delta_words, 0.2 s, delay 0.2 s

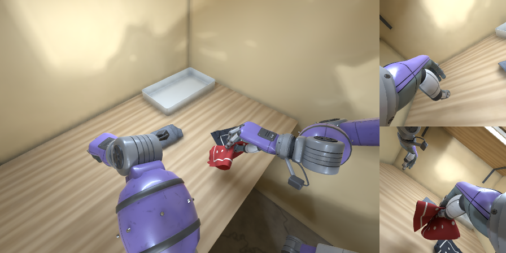R 132 419 319, -43 84 32, -67 -54 51, 0, tips 14 39 125, 21 51 126, 3 49 126, -13 47 121. L -208 422 273, -21 97 14, 81 25 -52, 35, tips 15 -22 124, 21 -72 125, 4 -72 125, -12 -72 121. Base. Camera 596, 1 72 69, 100 -2 0

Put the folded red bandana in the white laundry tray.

R left 24 up 20 away 93 cw 1t502516495i499490496m500495497 L up 1 open 1t500500500m500500500r500500500 B500500500
